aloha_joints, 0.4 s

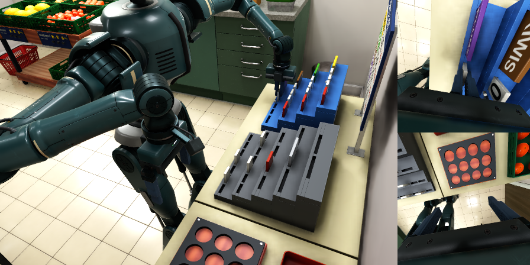R joints 137 89 -123 132 -80 100 -136, 299 -348 283, 0 0 -100, 0 -100 0, 110. L joints 56 82 -83 112 -105 66 -57, 345 394 63, 1 -1 -100, 100 0 1, 7. Torso joints 474. Base. Camera 589 -691 756, -41 66 -63, 89 45 -10
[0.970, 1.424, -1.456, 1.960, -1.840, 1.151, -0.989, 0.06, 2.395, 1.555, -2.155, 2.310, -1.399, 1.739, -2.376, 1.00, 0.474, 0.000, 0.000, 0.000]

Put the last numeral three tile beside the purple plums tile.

[0.964, 1.420, -1.459, 1.954, -1.846, 1.143, -0.987, 0.20, 2.395, 1.555, -2.155, 2.310, -1.399, 1.739, -2.376, 1.00, 0.474, 0.000, 0.000, 0.000]
